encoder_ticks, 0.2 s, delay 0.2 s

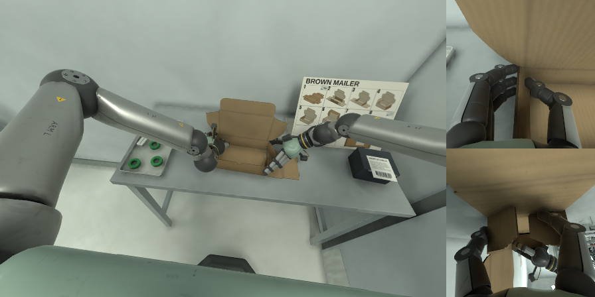R joints 86 47 -112 88 -31 29 -35, 578 -128 34, 3 71 -71, -100 7 3, 126, tips 0 -64 146, 23 37 147, 0 88 140, -23 99 132. L joints 93 24 -127 110 -36 -66 -118, 627 92 51, 85 -2 -53, -8 -99 -8, 10, tips 0 15 141, 23 -13 144, 0 -12 144, -23 -11 143. Torso joints 696. Base. Camera 129 7 617, 62 7 -78, 12 -99 0
3031,2582,773,3051,1693,2382,1645,126,0,-64,146,23,37,147,0,88,140,-23,99,132,3103,2323,608,3302,1641,1298,704,10,0,15,141,23,-13,144,0,-12,144,-23,-11,143,696,0,0,2048

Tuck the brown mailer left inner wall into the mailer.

3024,2579,768,3049,1697,2379,1635,120,0,-39,148,23,29,147,0,75,146,-23,94,136,3102,2325,612,3301,1636,1298,705,0,0,-5,132,23,1,139,0,1,140,-23,-1,140,696,0,0,2048
